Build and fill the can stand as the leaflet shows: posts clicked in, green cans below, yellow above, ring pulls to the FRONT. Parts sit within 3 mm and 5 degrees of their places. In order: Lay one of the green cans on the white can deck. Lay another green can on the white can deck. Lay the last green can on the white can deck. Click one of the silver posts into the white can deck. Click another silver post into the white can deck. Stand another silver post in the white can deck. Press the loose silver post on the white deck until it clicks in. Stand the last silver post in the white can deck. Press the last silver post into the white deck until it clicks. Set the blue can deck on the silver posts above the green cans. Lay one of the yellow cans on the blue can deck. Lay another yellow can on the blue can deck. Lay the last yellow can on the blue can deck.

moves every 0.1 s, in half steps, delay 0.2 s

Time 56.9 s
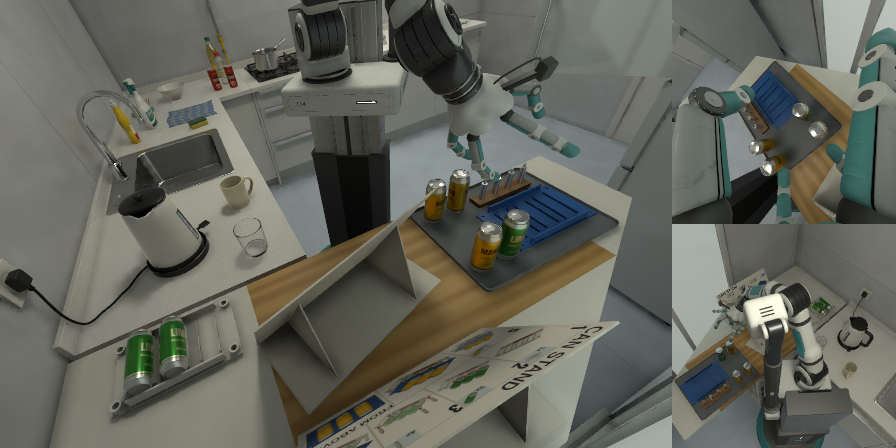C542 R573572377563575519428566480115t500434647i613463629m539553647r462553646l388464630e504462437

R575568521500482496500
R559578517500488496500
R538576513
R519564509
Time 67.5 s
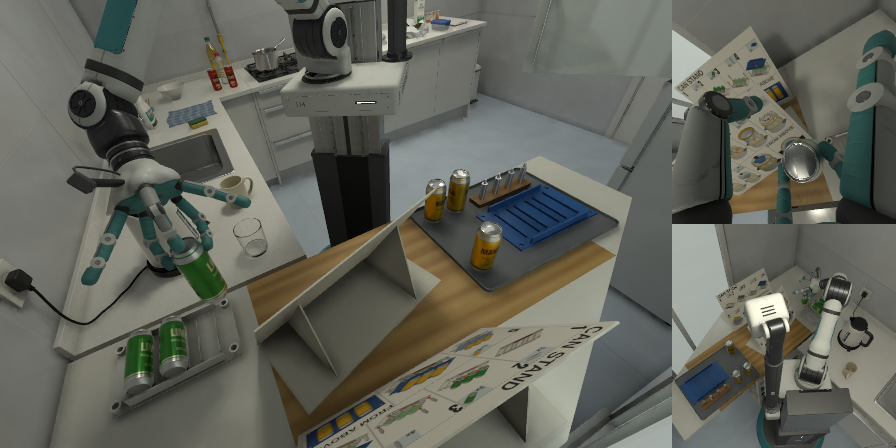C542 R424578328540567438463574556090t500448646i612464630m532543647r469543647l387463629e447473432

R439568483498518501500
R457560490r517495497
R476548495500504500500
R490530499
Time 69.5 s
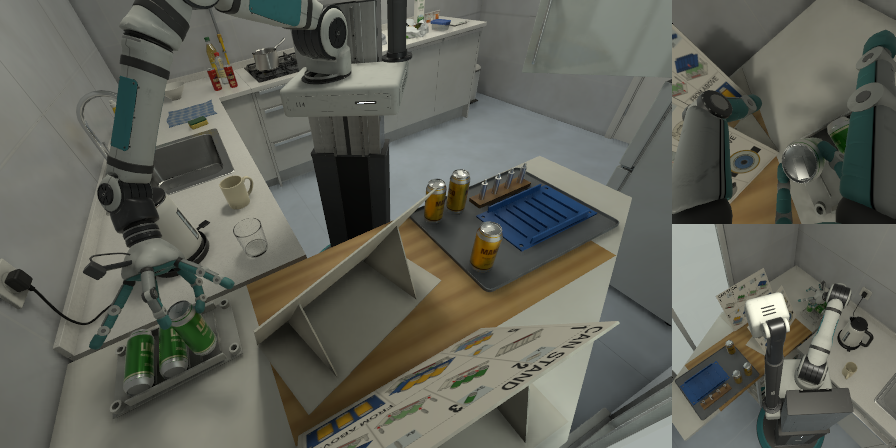C542 R409613324533567433471574560091t500446646i612464630m531543646r469543646l387463629e434497420

R482504541504498502500m483498498r516497498
R478514550508500505500
R477524551510500506500t500499500m484499498r516499498
R481532546512500509500m484500498r515500498
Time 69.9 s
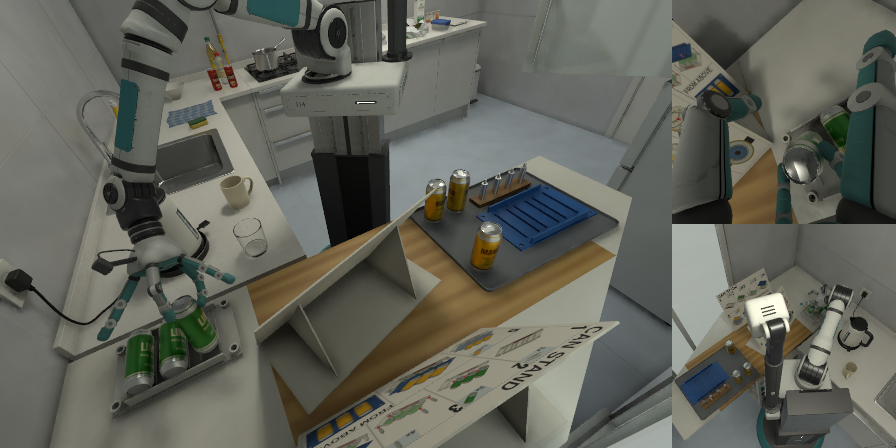C542 R405616333531570436469571563090t500446646i612464630m531542646r468543646l387463629e431496423

R488538535514500512500m485500498
R499544517515500517500m485501498r515501499
R507548500513500518500r515501499
R513548490511502519500m486501498
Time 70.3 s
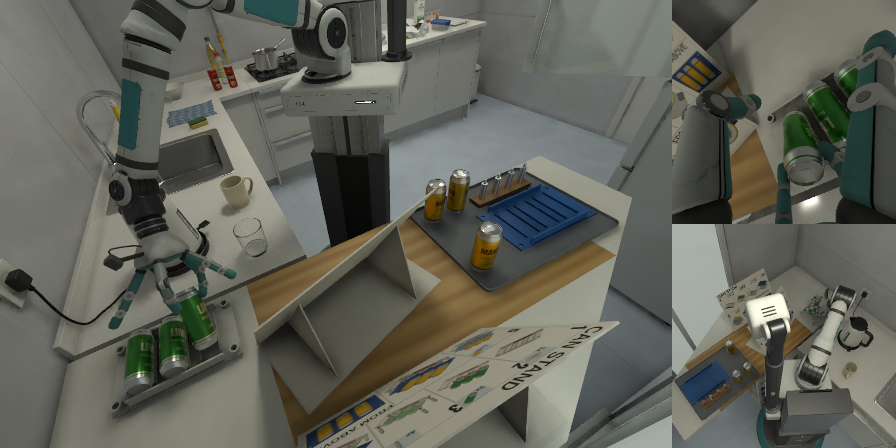C542 R402624339525578442463563568092t500445646i612464630m531544646r468544646l387463629e430496423

R515544486508502518500m486500499
R511540491504502514500r515499499
R506534499502500511500m486499499r514498499
R502526503
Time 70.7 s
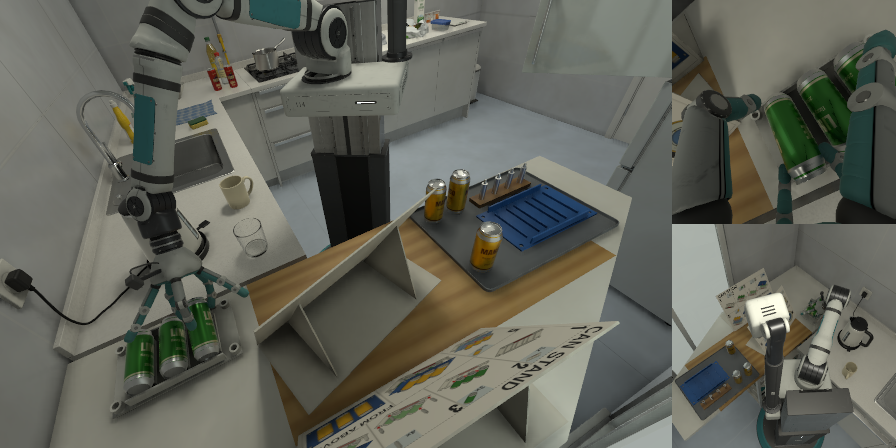C542 R404634336515583447457554572095t500445646i612464630m531546647r468546647l387463629e433500418

R502520503m487498498
R500512504m487497498r514497498
R499506505
Rr513497498
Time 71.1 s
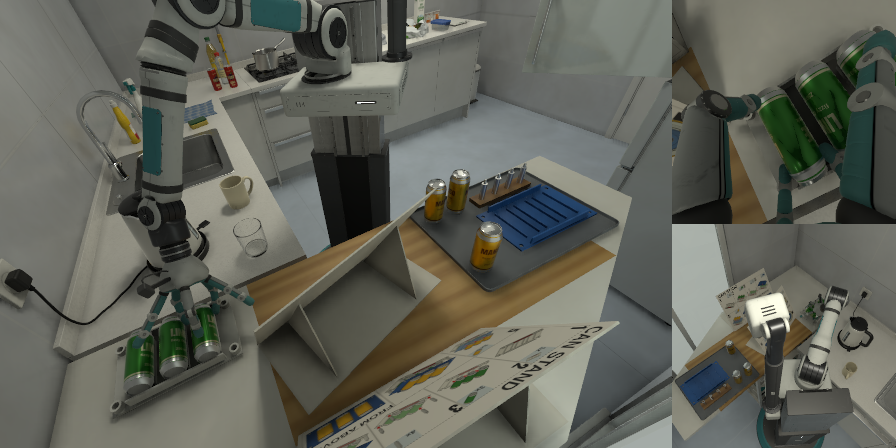C542 R404639337513584447455553572095t500445646i612464630m531546647r468546647l387463629e433503417

Rm488497499
hold
Rr512498499
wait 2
R500500504r511499499
R499500505m488498499
hold
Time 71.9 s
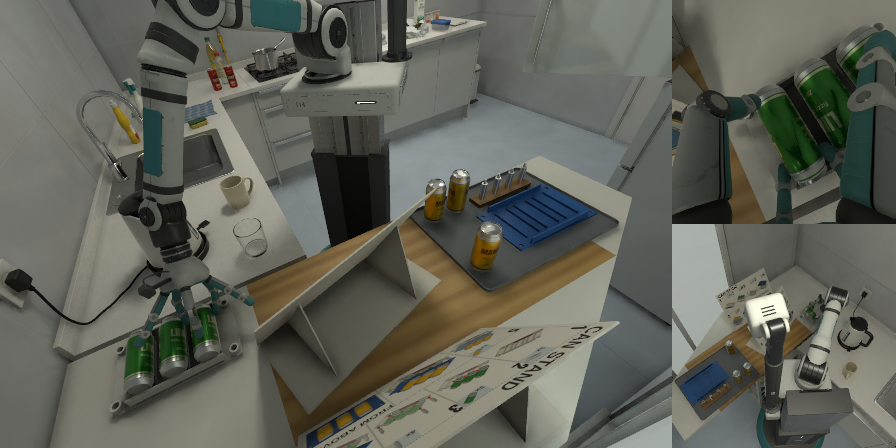C542 R404639337513584447456553572093t500445646i612464630m532545646r469544646l387463629e433503417

Rt500499500m489499499r510501499
Rt500496500m491502499r509503499
Rr508504499
Rm492503499r508505499
Rt500499500m492503500r507505500
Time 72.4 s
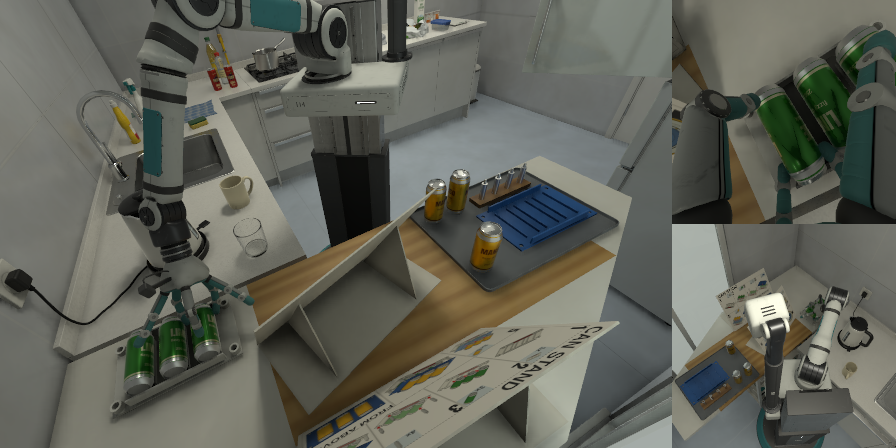C542 R404639337513584447456553572096t500442646i612464630m532545646r468544646l387463629e433503417

Rm493503500r507505500
Rm493503500r506505500
R501500502t500497500m496506500r504507500
Rm496507500r503507500
R501500502m497507500r502507500
Rm497505500
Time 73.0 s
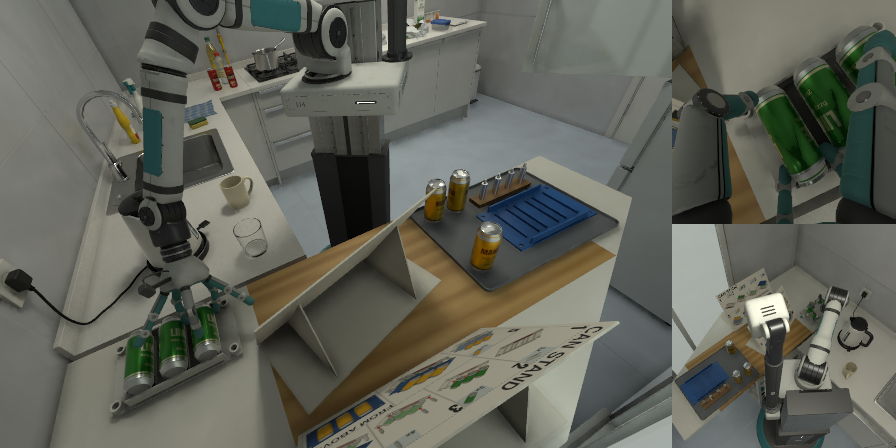C542 R404639337513584447455553573102t500439646i612464630m533548647r468549647l387463629e433503417

Rm498504500r501504500
hold
R501498502m499502500
R503496501
